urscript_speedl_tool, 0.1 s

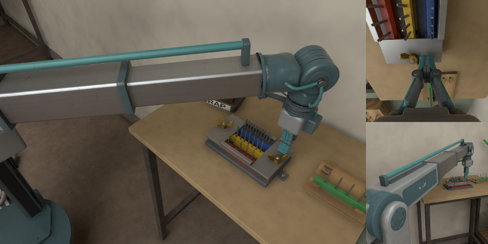R 239 540 448, 0 100 0, 71 0 70, 0. Base. Camera 609, -2 71 71, 100 2 0

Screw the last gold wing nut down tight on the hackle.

speedl(in_tool([0.001, -0.018, -0.065, 0.00, 0.00, -0.36]), a=5)
rq_move(215)
set_base([0.000, 0.000, 0.00])
